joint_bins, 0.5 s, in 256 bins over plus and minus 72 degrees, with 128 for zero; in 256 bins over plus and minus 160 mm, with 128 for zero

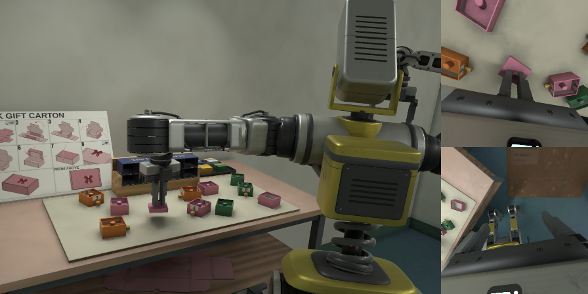R joints 148 45 -116 107 -48 97 -125, 352 -197 341, 0 0 -100, 0 -100 0, 110. L joints 86 129 -98 125 -94 80 -141, 161 502 68, 0 0 -100, 66 -75 0, 12. Torso joints 367. Base. Camera -832 280 490, 97 5 -23, 7 -99 9

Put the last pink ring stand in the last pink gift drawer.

127 129 128 129 127 127 128 255 131 96 131 148 126 135 151 0 132 128 128 128
